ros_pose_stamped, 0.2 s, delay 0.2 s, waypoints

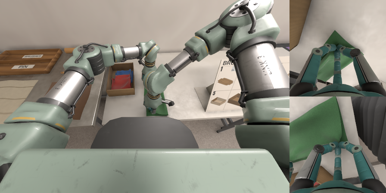R 343 -42 836, 0 0 -100, -66 75 0, 1, tips 0 -7 147, 6 7 147, -8 6 147. L 552 -31 836, 0 0 -100, 95 -33 0, 4, tips 0 5 147, 10 -8 147, -9 -7 147. Base. Head 0 57. Camera 97 -1 1352, 54 0 -84, 0 -100 0
right_pose: {position: {x: 0.3434, y: -0.0419, z: 0.8355}, orientation: {x: -0.351, y: 0.936, z: 0.000, w: 0.001}}
right_gripper: {position: 0.0014}
right_thumb: {thumb_x: 0.0000, thumb_y: -0.0066, thumb_z: 0.1466}
right_index: {index_x: 0.0061, index_y: 0.0070, index_z: 0.1467}
right_middle: {middle_x: -0.0084, middle_y: 0.0057, middle_z: 0.1470}
left_pose: {position: {x: 0.5522, y: -0.0306, z: 0.8357}, orientation: {x: 0.815, y: 0.580, z: 0.001, w: 0.000}}
left_gripper: {position: 0.0038}
left_thumb: {thumb_x: 0.0000, thumb_y: 0.0055, thumb_z: 0.1474}
left_index: {index_x: 0.0096, index_y: -0.0079, index_z: 0.1472}
left_middle: {middle_x: -0.0094, middle_y: -0.0071, middle_z: 0.1475}
base: {forward: 0.0000, left: 0.0000, turn_left: 0.000}
head: {pan: -0.002, tilt: 0.994}

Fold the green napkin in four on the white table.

right_pose: {position: {x: 0.3439, y: -0.0430, z: 0.8358}, orientation: {x: -0.351, y: 0.936, z: 0.001, w: 0.001}}
right_gripper: {position: 0.0245}
right_thumb: {thumb_x: 0.0000, thumb_y: -0.0250, thumb_z: 0.1465}
right_index: {index_x: 0.0213, index_y: 0.0118, index_z: 0.1466}
right_middle: {middle_x: -0.0214, middle_y: 0.0124, middle_z: 0.1468}
left_pose: {position: {x: 0.5520, y: -0.0311, z: 0.8363}, orientation: {x: 0.814, y: 0.580, z: 0.000, w: 0.000}}
left_gripper: {position: 0.0245}
left_thumb: {thumb_x: 0.0000, thumb_y: 0.0248, thumb_z: 0.1462}
left_index: {index_x: 0.0217, index_y: -0.0127, index_z: 0.1461}
left_middle: {middle_x: -0.0216, middle_y: -0.0120, middle_z: 0.1465}
base: {forward: 0.0000, left: -0.0002, turn_left: -0.001}
